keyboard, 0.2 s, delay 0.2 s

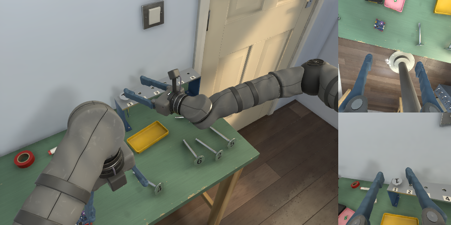R -103 564 633, -79 16 59, 60 0 80, 64. L -116 569 258, 0 100 0, 80 0 60, 124. Camera 786, 1 74 68, 100 -1 0

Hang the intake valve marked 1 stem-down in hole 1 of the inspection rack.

esc
